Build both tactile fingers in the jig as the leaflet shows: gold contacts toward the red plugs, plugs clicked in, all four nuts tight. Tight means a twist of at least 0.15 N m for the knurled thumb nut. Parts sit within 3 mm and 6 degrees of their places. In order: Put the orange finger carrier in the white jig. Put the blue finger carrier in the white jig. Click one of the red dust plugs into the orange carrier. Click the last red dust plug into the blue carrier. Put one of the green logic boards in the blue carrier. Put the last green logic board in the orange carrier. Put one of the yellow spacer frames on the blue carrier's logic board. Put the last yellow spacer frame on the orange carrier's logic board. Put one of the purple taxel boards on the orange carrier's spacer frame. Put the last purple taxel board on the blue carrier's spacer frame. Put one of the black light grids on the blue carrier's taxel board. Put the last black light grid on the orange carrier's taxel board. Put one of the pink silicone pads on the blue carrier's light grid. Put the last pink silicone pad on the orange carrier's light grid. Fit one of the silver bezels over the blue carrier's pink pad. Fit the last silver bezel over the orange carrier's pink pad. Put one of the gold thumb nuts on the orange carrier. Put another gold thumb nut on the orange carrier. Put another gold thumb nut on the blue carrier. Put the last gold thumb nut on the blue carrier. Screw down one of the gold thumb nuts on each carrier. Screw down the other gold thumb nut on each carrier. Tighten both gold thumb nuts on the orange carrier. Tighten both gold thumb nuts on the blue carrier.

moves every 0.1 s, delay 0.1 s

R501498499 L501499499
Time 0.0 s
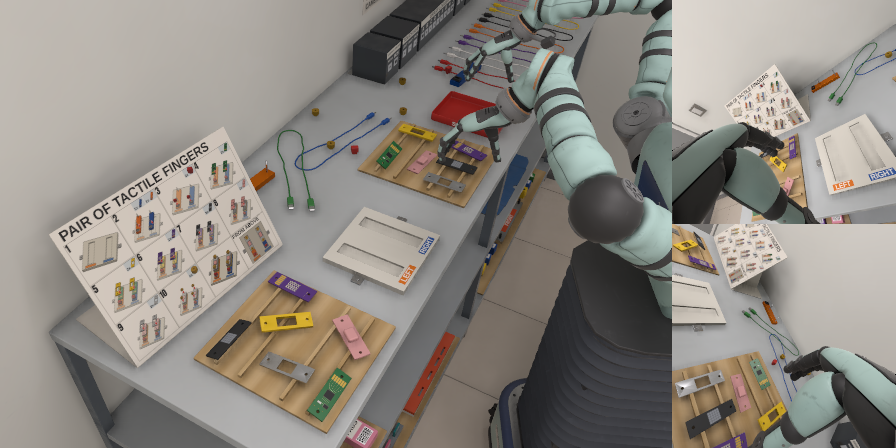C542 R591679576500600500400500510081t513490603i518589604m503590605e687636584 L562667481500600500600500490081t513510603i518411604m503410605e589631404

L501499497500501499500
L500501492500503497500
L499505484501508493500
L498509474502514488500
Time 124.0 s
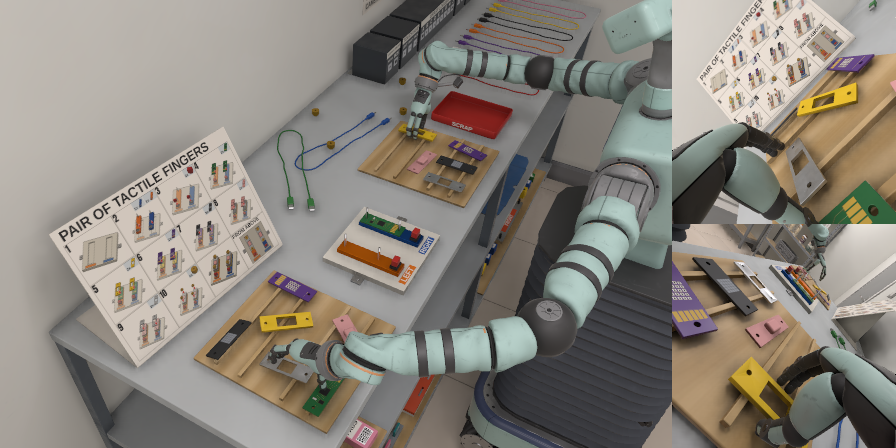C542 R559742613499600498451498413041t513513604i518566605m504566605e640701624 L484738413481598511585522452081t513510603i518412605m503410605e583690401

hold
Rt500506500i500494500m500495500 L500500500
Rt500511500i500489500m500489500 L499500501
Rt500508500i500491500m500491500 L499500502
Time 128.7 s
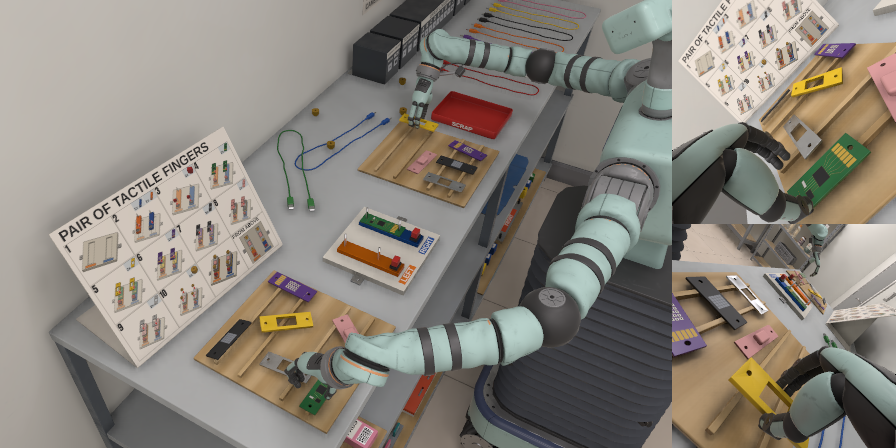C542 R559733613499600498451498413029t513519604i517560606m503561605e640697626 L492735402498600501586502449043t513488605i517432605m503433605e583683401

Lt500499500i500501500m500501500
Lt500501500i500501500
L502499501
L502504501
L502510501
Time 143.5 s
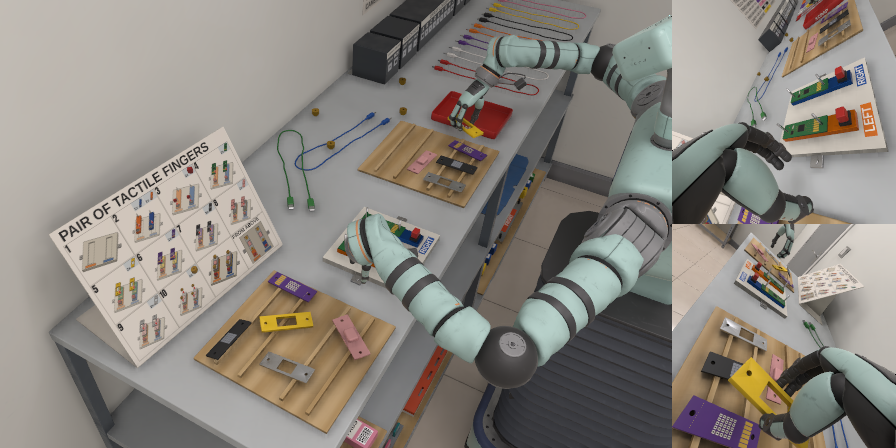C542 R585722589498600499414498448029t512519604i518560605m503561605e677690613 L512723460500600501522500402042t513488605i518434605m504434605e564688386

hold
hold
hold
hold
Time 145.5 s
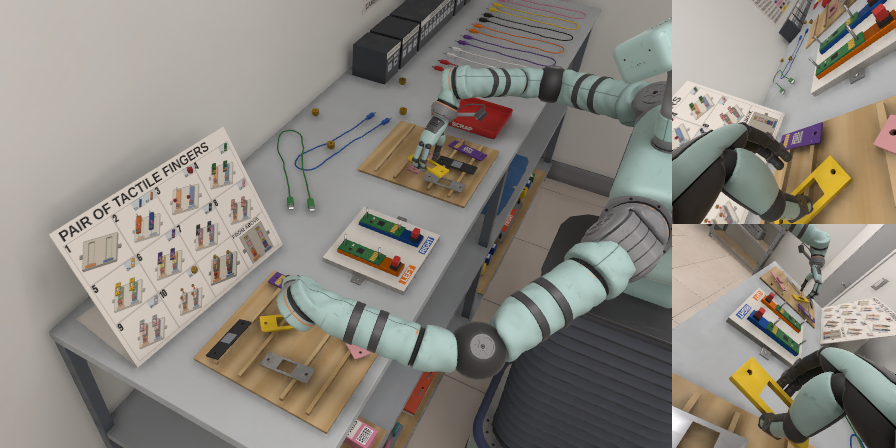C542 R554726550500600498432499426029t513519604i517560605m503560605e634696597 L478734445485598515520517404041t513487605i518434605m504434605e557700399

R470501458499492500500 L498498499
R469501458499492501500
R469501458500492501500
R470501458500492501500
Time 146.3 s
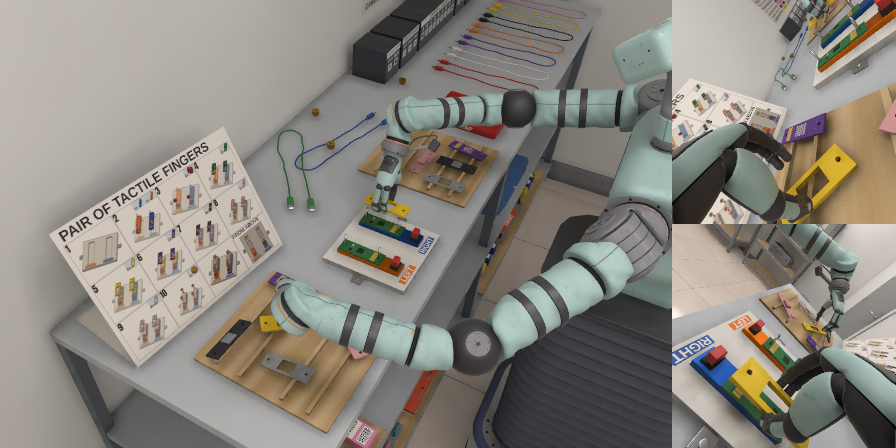C542 R529729517502600498451500413029t513519604i517560605m503560605e607691561 L476734445484598514520517404041t513487605i518434605m504434605e557700400

R500499498
hold
hold
R502501500500500501500 L502505500
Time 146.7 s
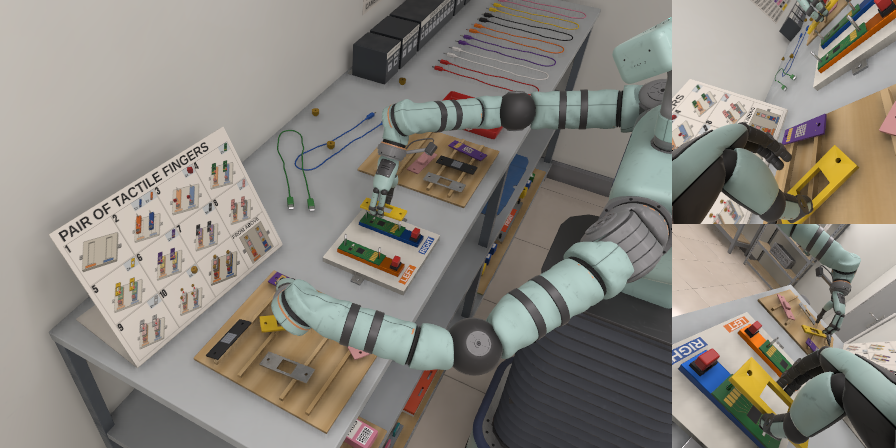C542 R528729516502600498451499413029t512519604i517560605m504561605e606691560 L477734445484598514520517404041t513487605i518434605m504434605e557700400

R502504499501500501500 L502511500500499501500
R502504499 L502512501
R502502500 L503510501500499501500
R503501502 L503508500
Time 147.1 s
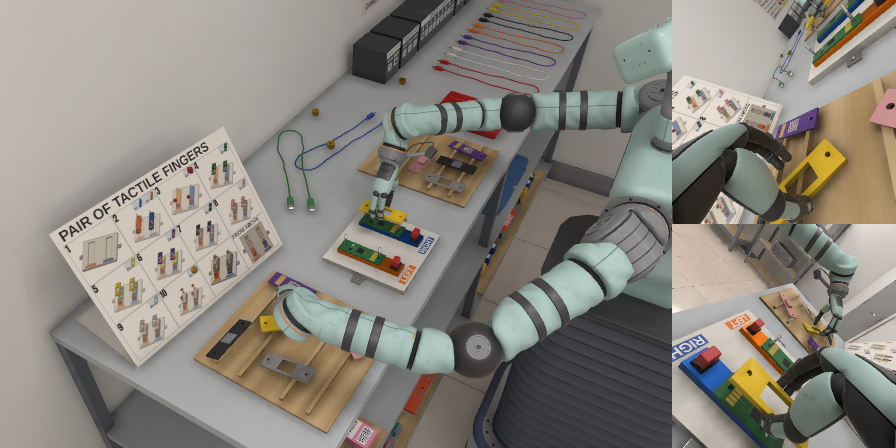C542 R528731516501600499451500413029t512519604i517560605m504561605e607692559 L477740445483598514521517404041t513487605i518434605m504434605e558703400

L502504500
R503498500 L501501501
R502498499
R501499499
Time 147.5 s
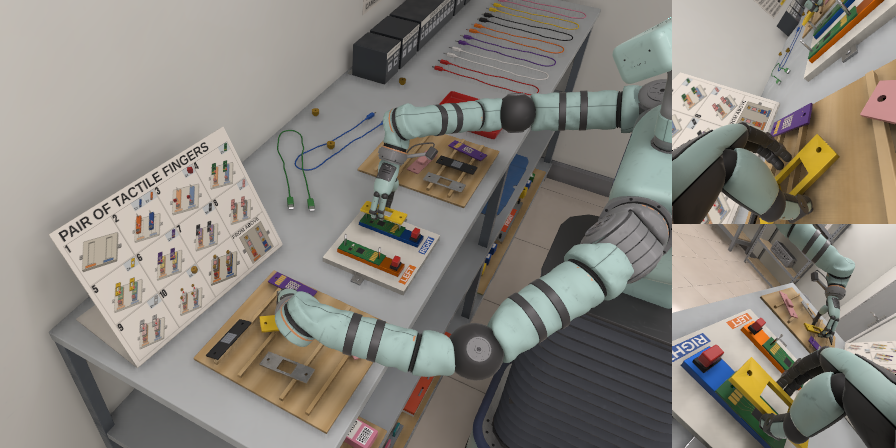C542 R529731516501600499451500413029t512519604i517560605m504561605e607692560 L477742445483598514521517404041t513488605i518434605m504434605e558704400

R500499499
R500498501
R501498502
R502499501
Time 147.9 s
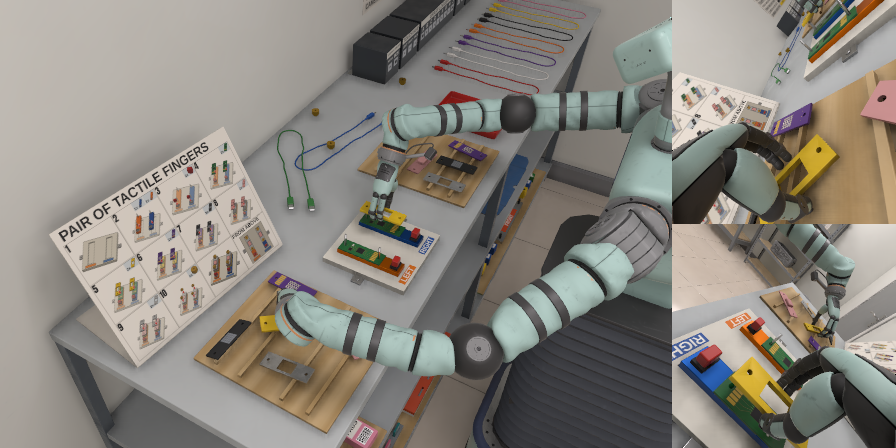C542 R528731516501600499451500413029t513519604i517560605m504561605e606692559 L477742445483598514521517404041t513488605i518434605m504434605e558704400

R503500501
hold
R502498500
hold
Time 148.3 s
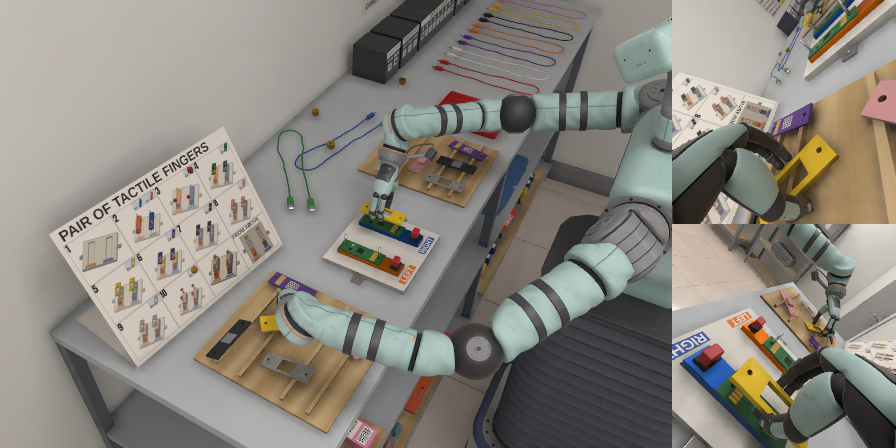C542 R528732516501600499451500413029t512519604i517560605m504561605e607692559 L477742445483598514521517404042t513488605i518434605m504434605e558704400

hold
R503500500500500501500 Lt500497500i500503500m500503500
R503503500501500502500 Lt500491500i500509500m500509500
R502503501 Lt500493500i500507500m500507500
R502502501 Lt500494499i500503499m500502499
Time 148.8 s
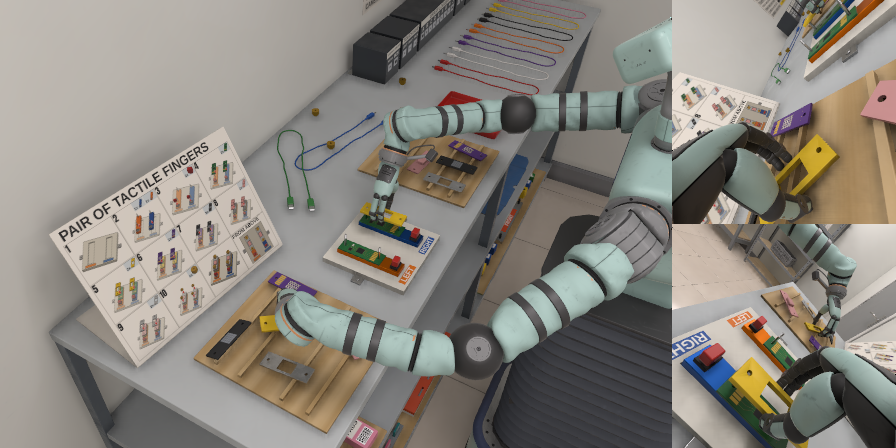C542 R529733516499600500451500413029t512519604i517560605m504561605e607693560 L477742445483598514521517404033t513484605i518438606m504438606e558704400

R502501500 Lt501492498i499505499m500501499
R502500501 Lt501491498
R502499500 L502498500t500490498i500508499m500504499
Lm500505499
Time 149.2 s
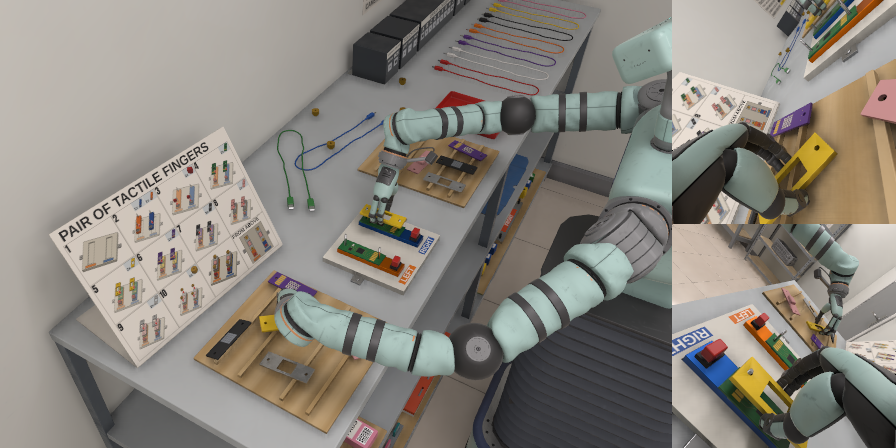C542 R528734516499600500451500413029t512519604i517560605m504561605e607694560 L477742445483598514521517404030t513481604i517438605m504438605e558704400

R502499500 L502497500
R503499501 L502495500i500508498
R503499500 L502490500t501489498i500509498m500505499
R502498499 L502485500t500491498i500507498
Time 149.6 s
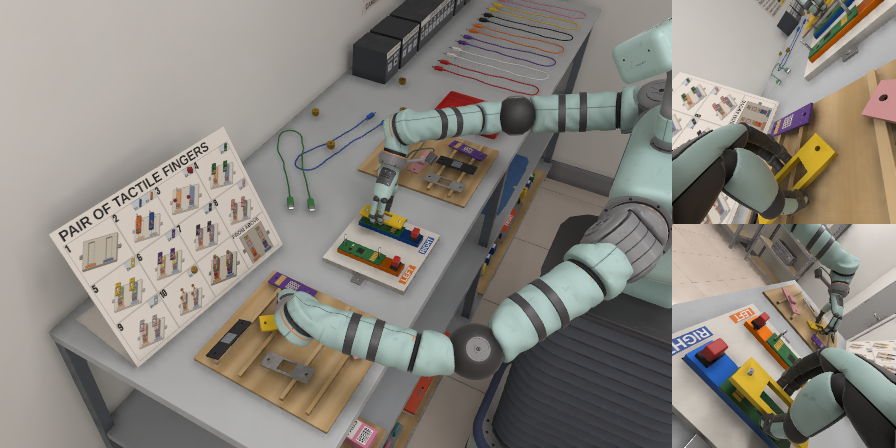C542 R528734516499600500451500413029t512519604i517560605m504561605e607694560 L476741445483598514521517404030t513481604i518439605m504439605e558703400

R502498500 L502481500m500504499
R502499501 L502479500
L502485500t501490498
hold
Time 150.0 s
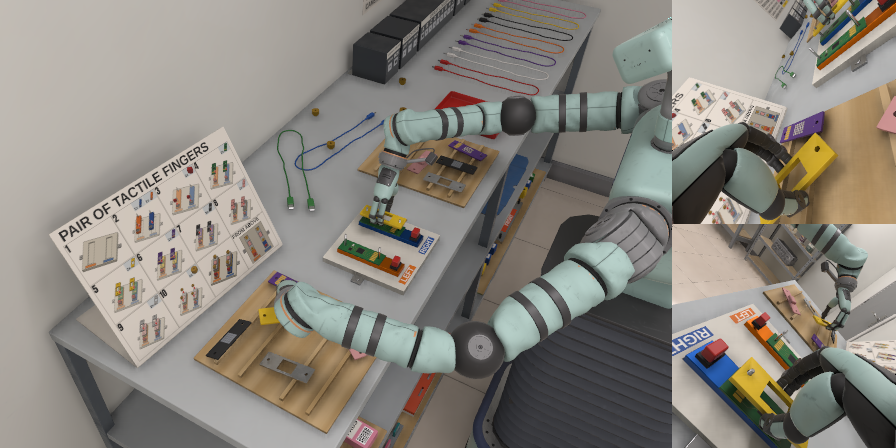C542 R529734516499600500451500413029t512519604i517560605m504561605e607694560 L477734445483598514521517404030t512482604i518440605m504439605e557700399

hold
hold
R502501500
R502503500
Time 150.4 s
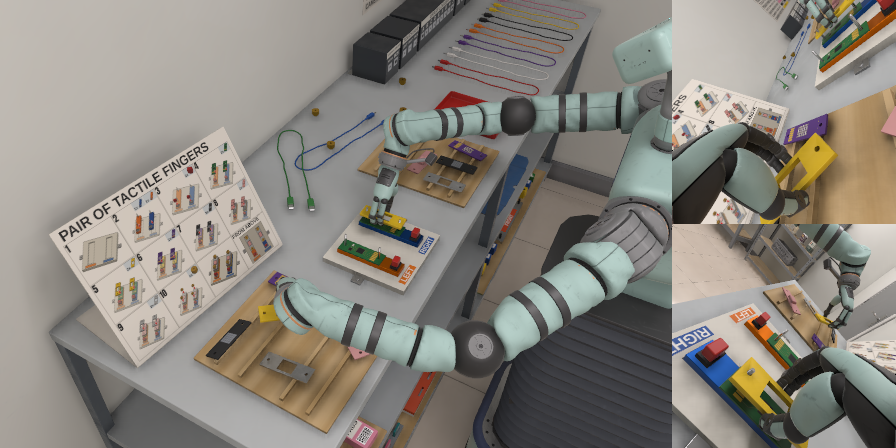C542 R528735516499600500451500413029t512519604i517560605m504561605e607694560 L477733445483598514521517404030t513482604i518440605m504439605e557700399

R502504501
R502504501
R502504500500501501500
R502504500
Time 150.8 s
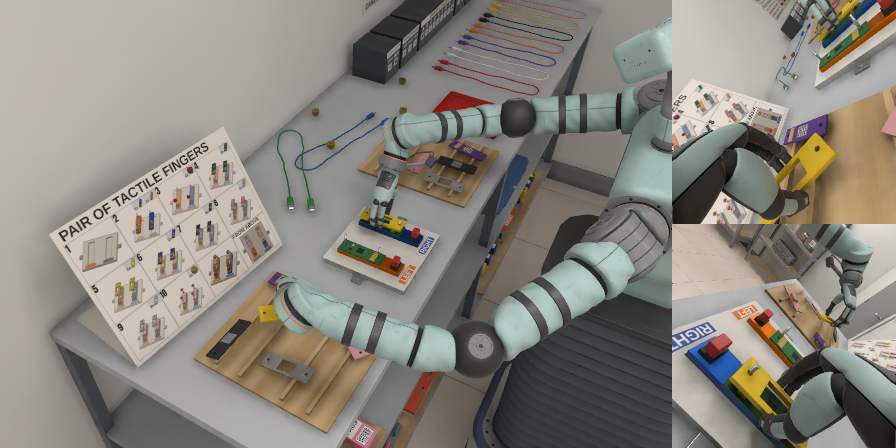C542 R528737516499600500451500413029t512519604i517560605m504561605e608696560 L477733445483598514521517404030t513482604i518440605m504439605e557700399

R502503501
R502501501
hold
hold
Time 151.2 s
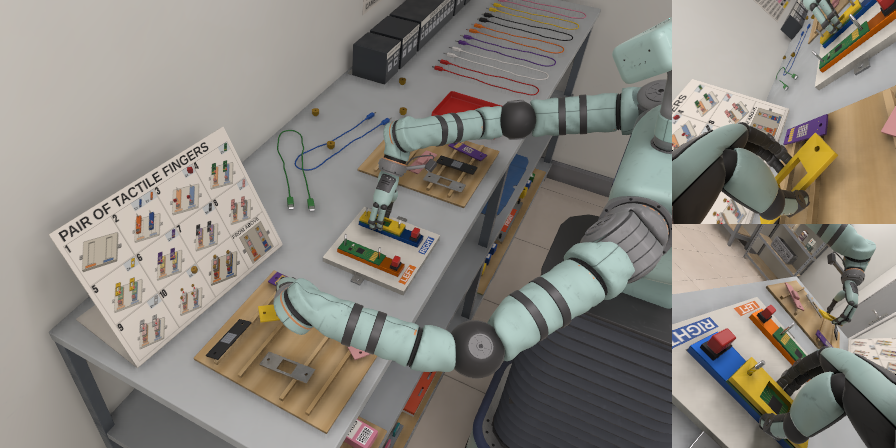C542 R528739516499600500450499413029t512519604i517560605m504561605e608697560 L477733445483598514521517404030t513482604i518440605m504439605e557700399

Rt502512498i500493499m499496499 L504489504499503500500
R502499500t501504500i500498500m500499500 L508482509498507499500
Rt500499500i500501500m500501500 L518484521498511498500
Ri500501500 L527490533497514498500
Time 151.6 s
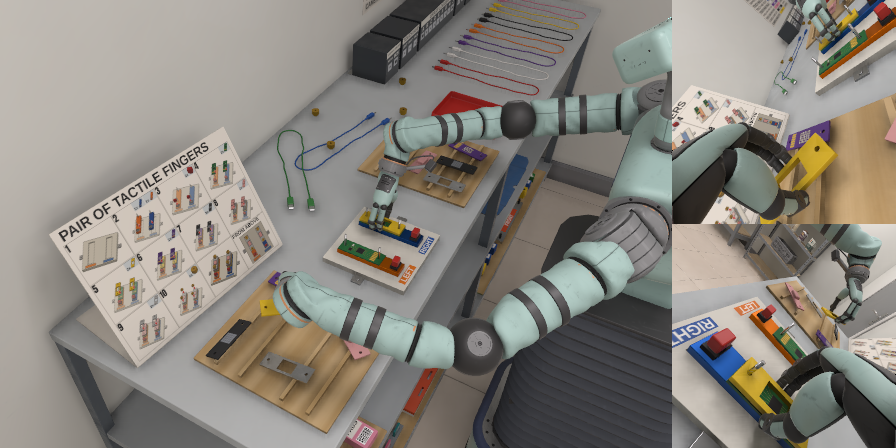C542 R528739516499600500450499413031t513518605i517561605m503561605e608697559 L479729448485598513515515402030t513482604i518440605m504439605e556698400

Rt500498500i500502500m500502500 L531494539497516498500t501489498i499506499
R502497501t500498500i500502500m500503500 L533497541497517497500t501487498i499507499m500504499
R502488501t500495500i500505500m500505500 L533498541497517497500t501486497i499508499m500505499
R503478503500501500500i500504500m500503500 L533498541496517498500t501485496i500509498
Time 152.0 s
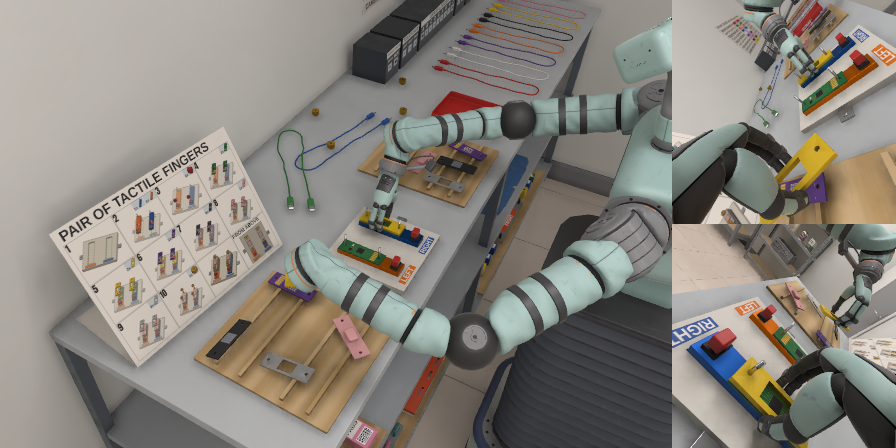C542 R528738516499600500451499413035t513516605i517563605m504564605e608696560 L492728464491599511491510401030t513482604i518440605m504439605e554699403

R511473512500504500500m500502500 L534498541496518498500m500505498
R521473524500507500500 L534498541497517498500t501486497
R528481535499508500500 L533498541497516499500
R532491540499508499500 L531498539496516499500
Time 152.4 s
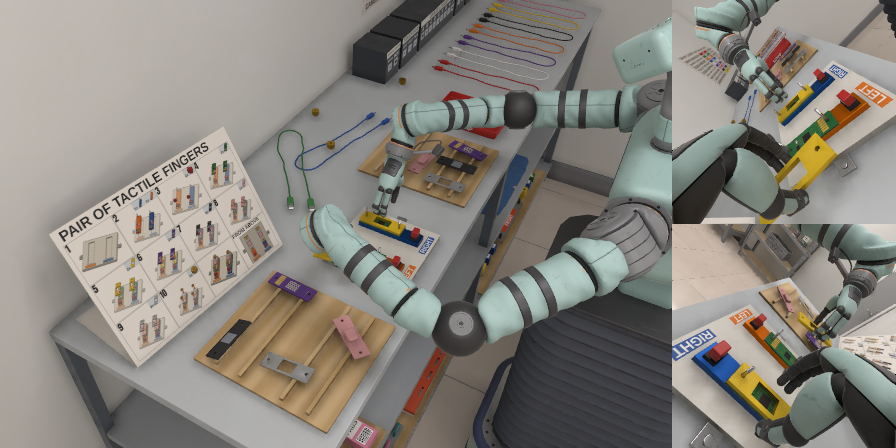C542 R534728523498600500444499417042t513512604i517567605m504567605e614695575 L506728482495600507466505406029t513481604i518440605m504439605e551700412

R533495541499508499500 L524501530497513499500
R533496542500507499500 L516503519498509500500t501490498i499505499m500503499
R533497541500507499500 L509501509
R533496541500508499500
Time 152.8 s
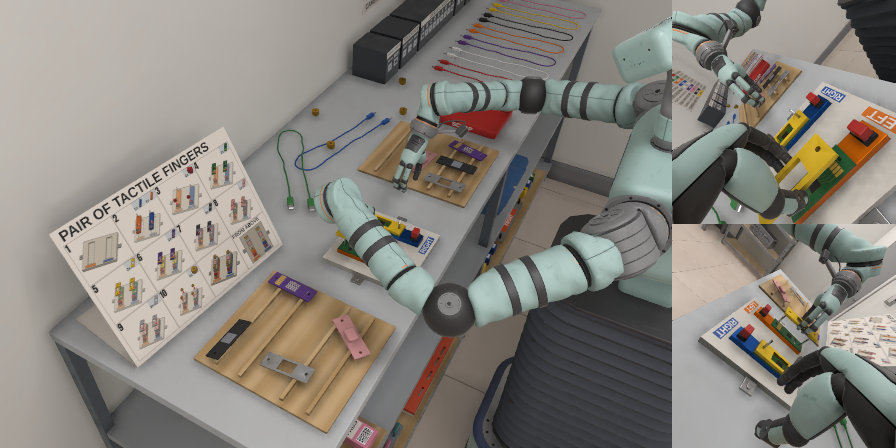C542 R548726541498600500435499424042t513512604i517567605m504567605e629697592 L515729493497600503451501413030t513482604i518440605m503439605e549700419

R533496542500508499500 Li500506499
R533496542500508499500
R533496542499508499500
R532497542499508498500
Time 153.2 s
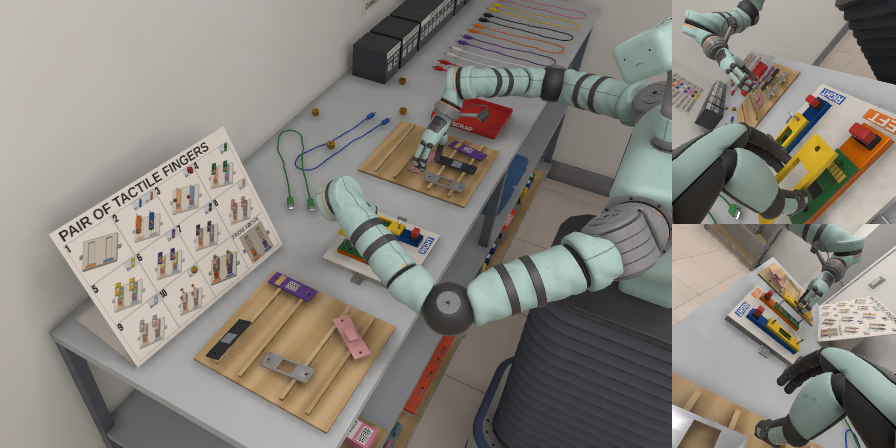C542 R562725559498600500426499433042t512512604i517567605m504567605e647695605 L516729493497600503451501413030t513482604i517440605m503439605e549701419

R532497542500508498500
R532496542500508499500 L501499499
R532496541500508499500
R530497538500507499500
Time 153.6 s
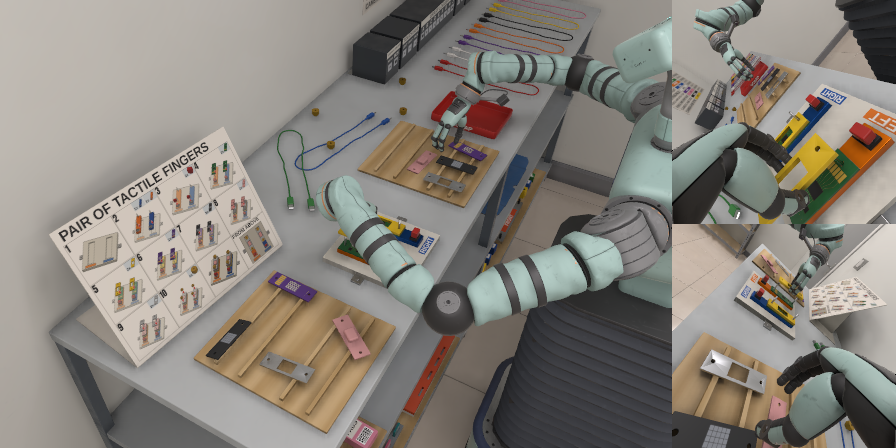C542 R576724577499600500418499443042t512512604i517567605m504567605e666691611 L516729493497600503451501413030t513482604i518440605m503439605e549701419

R525497531500506499500
R517497521500504500500
R509498510500502500500
R503499503
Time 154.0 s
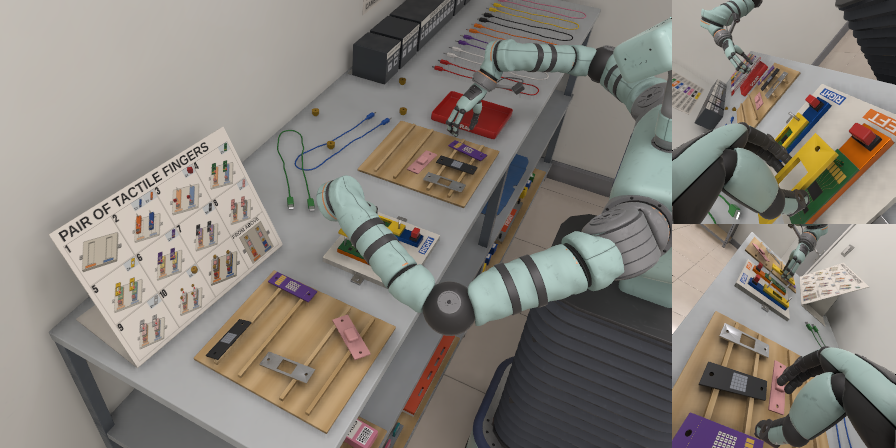C542 R585723589499600499414499449042t512512604i517567605m504567605e676688613 L516729493497600503451501413030t513482604i518440605m503439605e549701419

hold
hold
R501498499
hold
R501498499 L501498499
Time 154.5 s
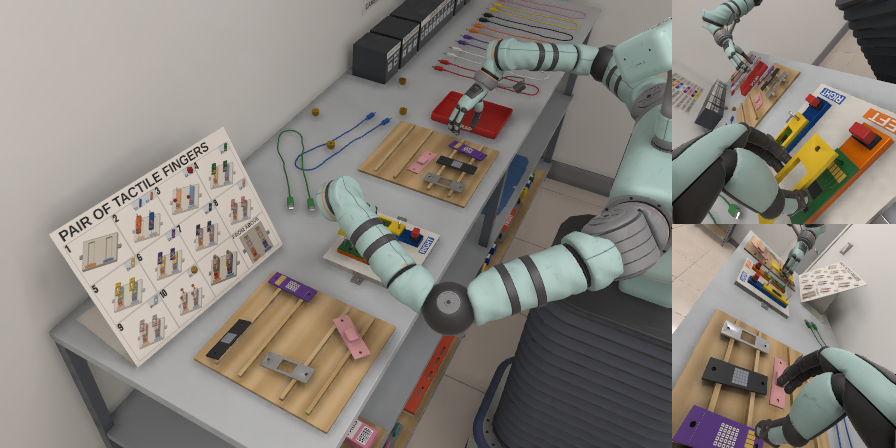C542 R585723590500600499414499449042t512512604i517567605m504567605e676688613 L516729493497600503451501413030t513482604i518440605m503439605e549701419

R500498498 Lt500490498
hold
hold
hold
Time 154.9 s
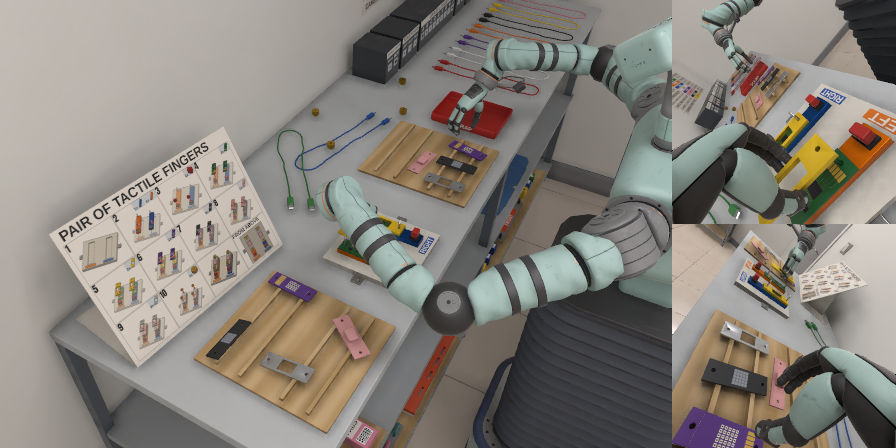C542 R585723589500600500414500449042t512512604i517567605m504567605e676688613 L516729493497600503451501413030t512482604i518440605m503439605e549701419

L501501498498502497500
L501503498497503495500
L501503499498502496500
L501501499
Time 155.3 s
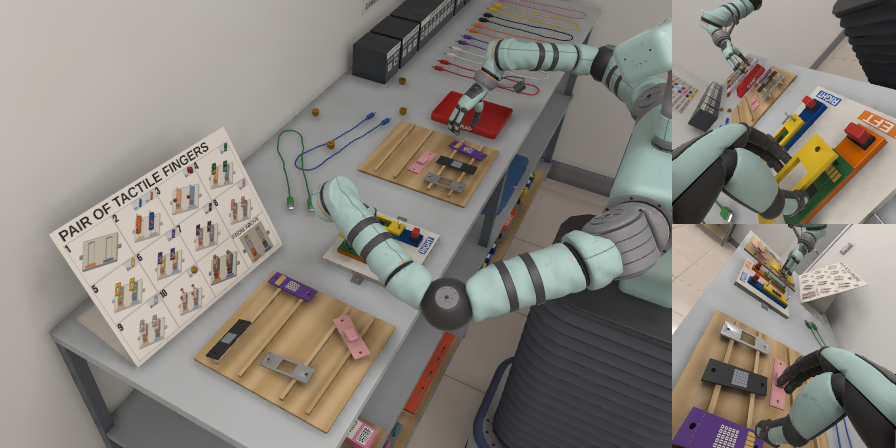C542 R585723589500600500414499449042t512512604i517567605m504567605e676688613 L516731493502600500448501414030t512482604i518440605m503439605e549700421

L501500499
L502499500
L502499500
L501499498
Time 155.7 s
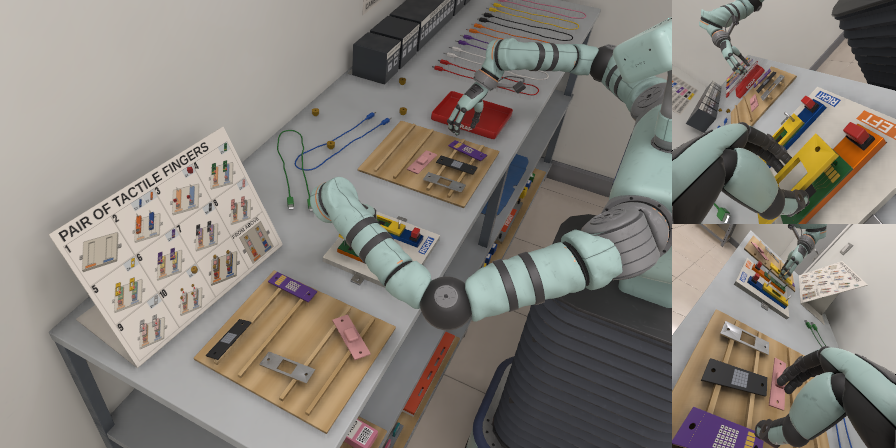C542 R585723589500600500414499449042t512512604i517567605m504567605e676688613 L516731493502600500448501414030t512482604i518440605m503439605e549700421

L500499498
L500499498
L500499499
L500499500
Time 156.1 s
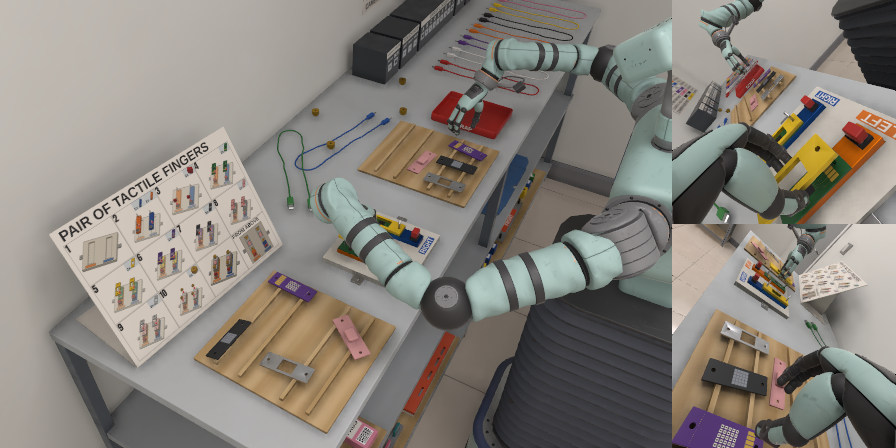C542 R585723589500600499414499449042t512512604i517567605m504567605e676688613 L516731493502600500448501414030t512482604i518439605m503439605e549700421

hold
L502500500
hold
hold
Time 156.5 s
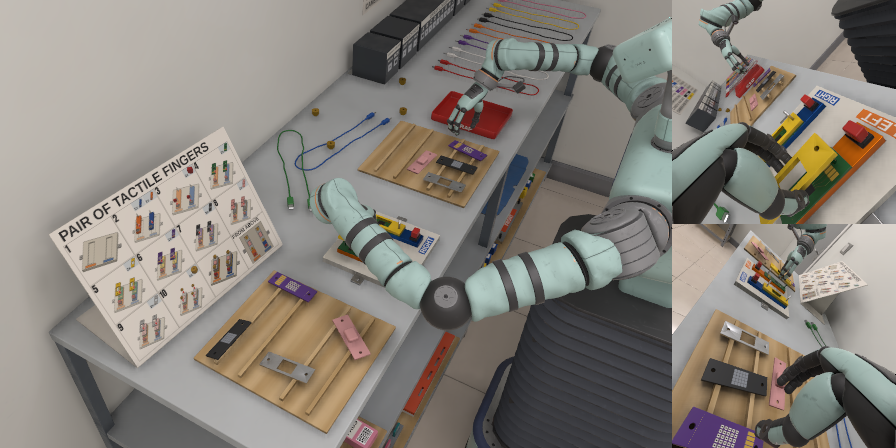C542 R585723589500600500414499449042t512512604i517567605m504567605e676688613 L516732493502600500448501414030t512482604i518439605m503439605e549700422

hold
L501498499502499502500
L501497499503499504500
L501497499502499503500
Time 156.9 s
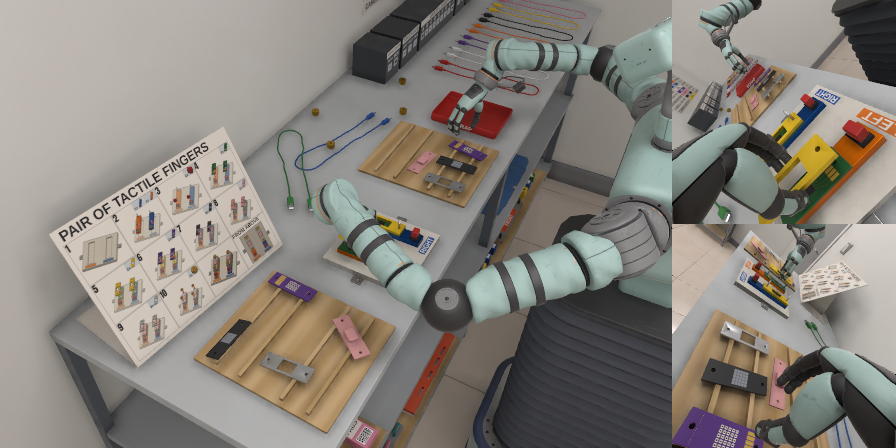C542 R585723589500600499414499449042t512512604i517567605m504567605e676688613 L516731493499600503449502414030t512482604i518439605m503439605e549701420

hold
L501499499
hold
hold
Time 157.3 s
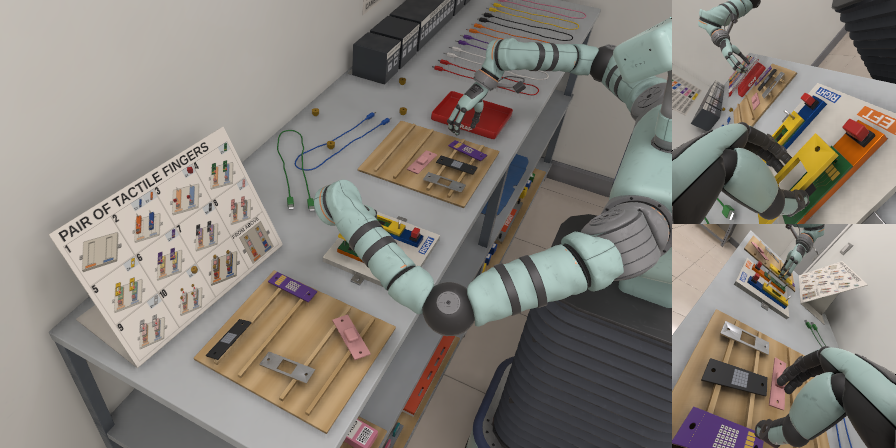C542 R585723589500600500414499449042t512512604i517567605m504567605e676688613 L516731493498600503450502414030t512482604i518439605m503439605e550701419

L501499499
L501500499
hold
hold
hold
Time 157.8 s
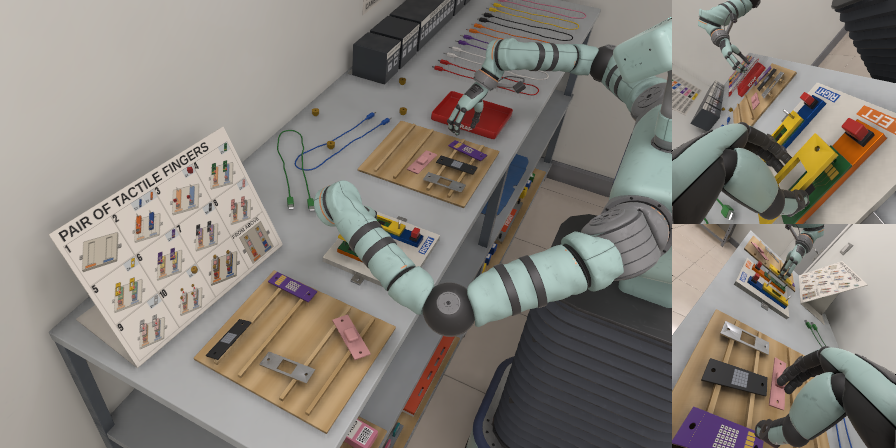C542 R585723589500600500414499449042t512512604i517567605m504567605e676688613 L516732493498600503450502414030t512482604i518439605m503439605e550702419

L501500500500500499500
L501502500499501498500
L501502500499501498500
L501502500
hold
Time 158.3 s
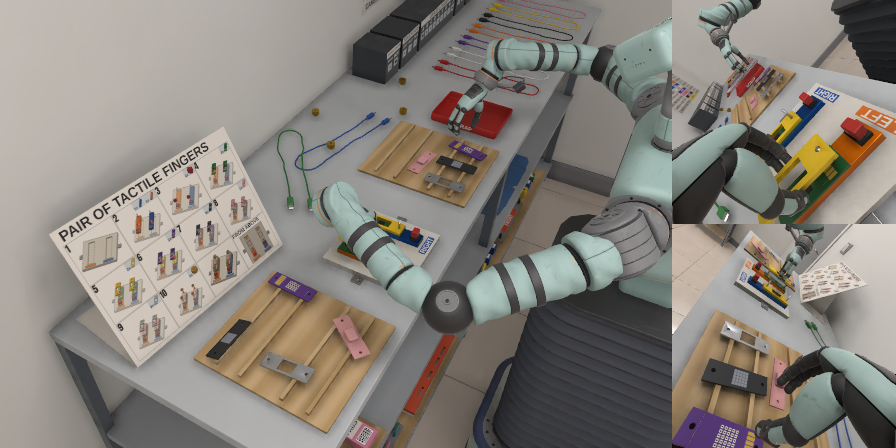C542 R585723589500600500414499449042t512512604i517567605m504567605e676688613 L516733493501600502449502414030t512482604i518439605m503439605e549702421

L501500499
L500500499
hold
L501499499
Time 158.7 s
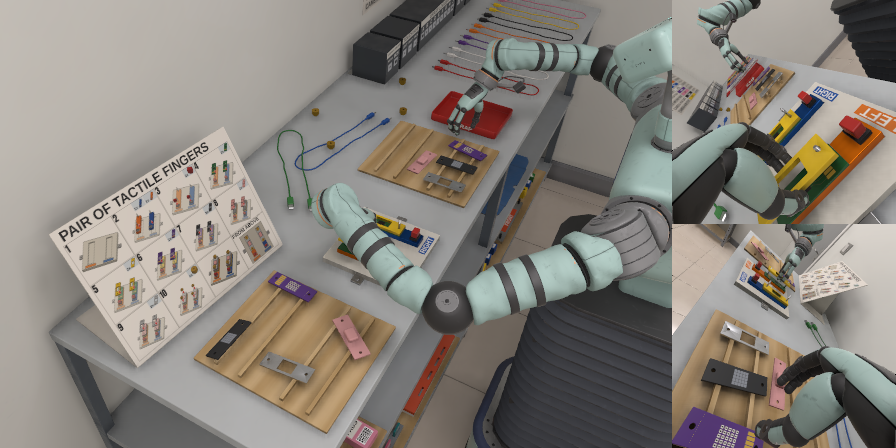C542 R585723589500600500414499449042t512512604i517567605m504567605e676688613 L516734493501600502449502414030t512482604i518439605m503439605e549702421

L502499499
hold
L501499498
hold
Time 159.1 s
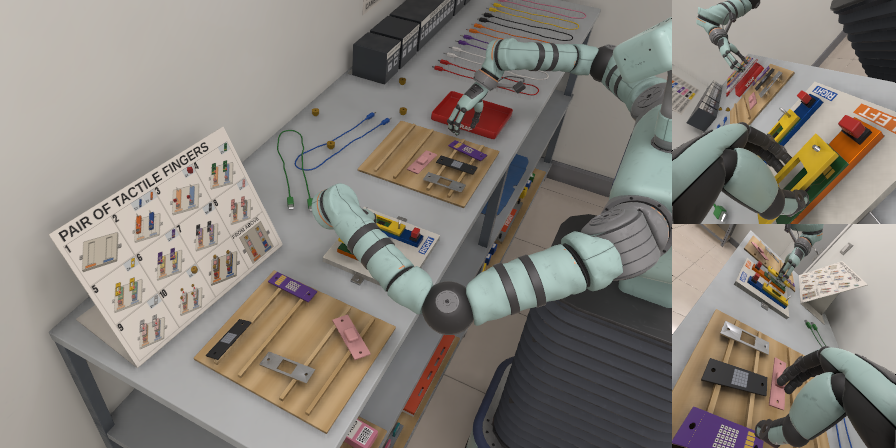C542 R585723589500600500414499449042t512512604i517567605m504567605e676688613 L516734493501600502449502414030t512482604i518439605m503439605e550702421

L500499500
hold
hold
hold
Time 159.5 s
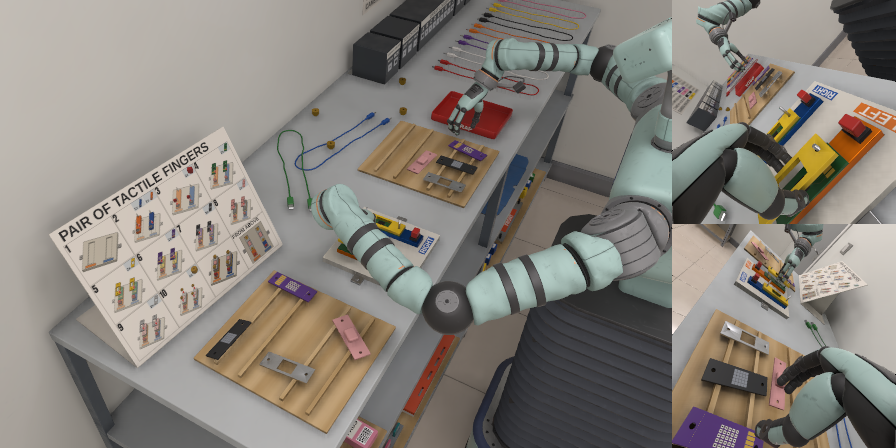C542 R585723589500600500414499449042t512512604i517567605m504567605e676688613 L516734493501600502449502414030t512482604i518439605m503439605e550702421

L501501499
L501504499
L501505500
L501504500
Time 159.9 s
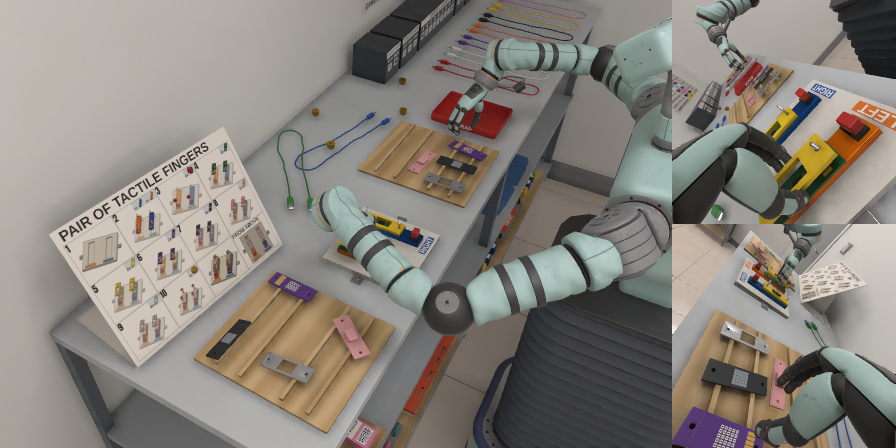C542 R585723589500600500414499449042t512512604i517567605m504567605e676688613 L516736493501600502449502414030t512482604i518439605m503439605e550703421

L501504499
L501504499
L501503500500500499500
L501502500
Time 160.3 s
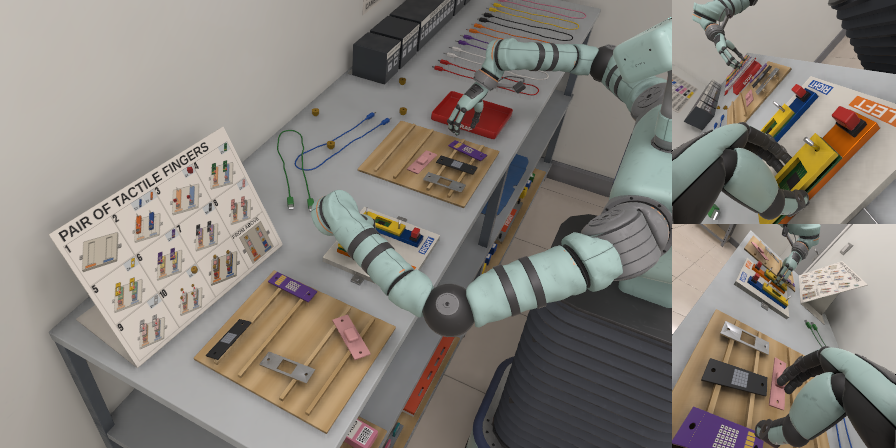C542 R585723589500600500414499449042t512512604i517567605m504567605e676688613 L516739493502600502449502414030t512482604i518439605m503439605e550704421

hold
L501499499t499490498m500503500
hold
hold
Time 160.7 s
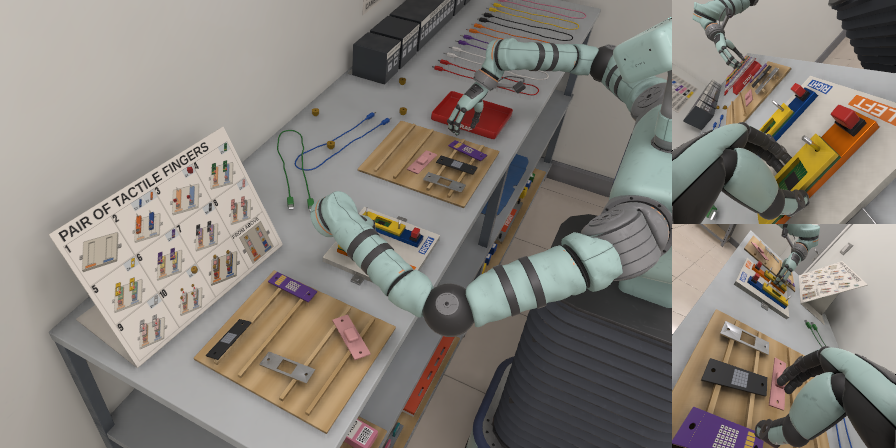C542 R585723589500600500414499449042t512512604i517567605m504567605e676688613 L516739493502600502449503414030t512482604i518439605m503439605e550705422

Lt500492498i500505499m500502499
Lt500497500i500502500m500501500
Lt500501500i500499500m500499500
Lt500501500i500498500m500499500
Lt500502500i500498500m500498500
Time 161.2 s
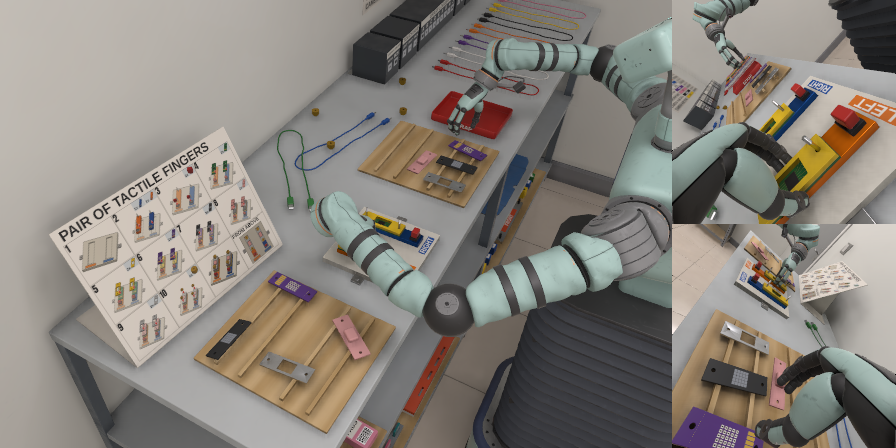C542 R585723589500600500414499449042t512512604i517567605m504567605e676688613 L516739493502600502449503414033t512483604i518438605m503438605e550705422

L501497499t500502500i500497500m500497500
L501491499500499500500t500504500i500496500m500496500
L501485499500496500500
L501484499500491500500
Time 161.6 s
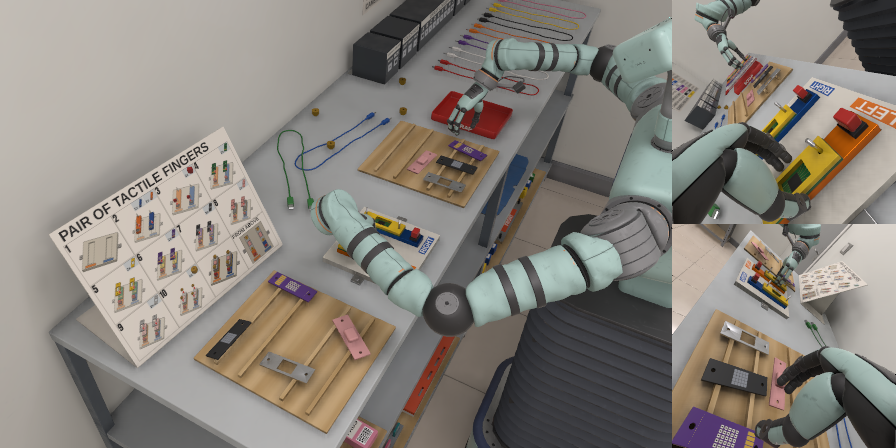C542 R585723589500600499414499449042t512512604i517567605m504567605e676688613 L516736493502600502451503413040t512486604i518434605m503434605e550703421

L500487498500486500500t501502500
L499489498501483500500
L497489497501482500500
L495490496500482500500
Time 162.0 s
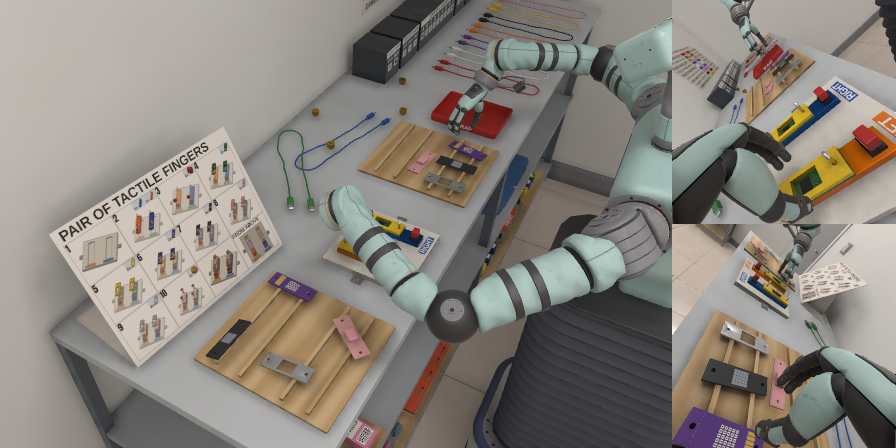C542 R585723589500600499414499449042t512512604i517567605m504567605e676688613 L515731492501600503474503404042t513488604i518434605m503434605e551702414

L494492495500482500500
L493493494500482500500
L493494494500482500500
L493496494500483500500
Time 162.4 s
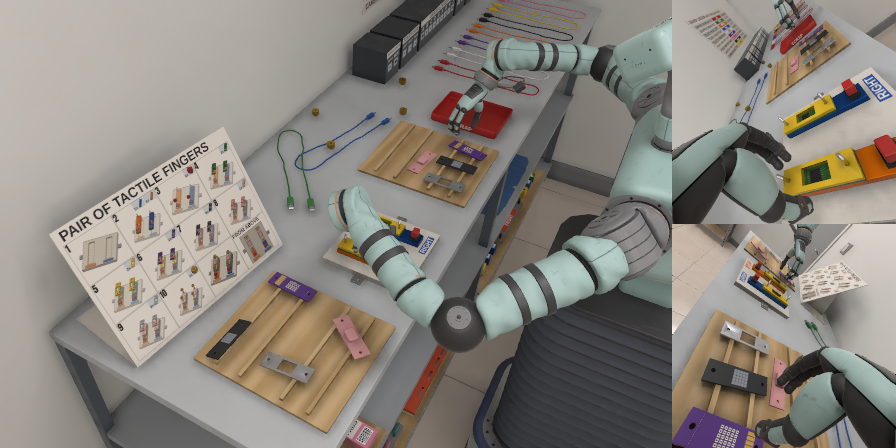C542 R585723589500600499414499449042t512512604i517567605m504567605e676688613 L511729490501600502501502400042t513488604i518434605m503434605e552700409

L493497494501483500500
L492497494500482501500
L492498494500482501500
L492498493500482500500
